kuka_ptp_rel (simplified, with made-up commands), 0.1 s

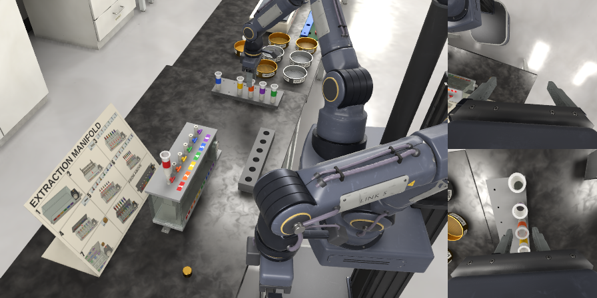R joints 61 36 12 91 -29 41 -16, 332 -567 103, 0 0 -100, 27 96 1, 42. L joints -9 -11 -32 95 -25 87 -23, 281 448 432, 0 0 -100, 0 100 0, 110. Torso joints 573. Base. Camera 334 807 1115, 5 -70 -71, -100 -8 0

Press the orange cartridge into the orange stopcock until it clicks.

R: PTP_REL {A1 -0.10, A2 0.14, A3 -0.07, A4 -0.04, A5 -0.05, A6 -0.10, A7 0.10}
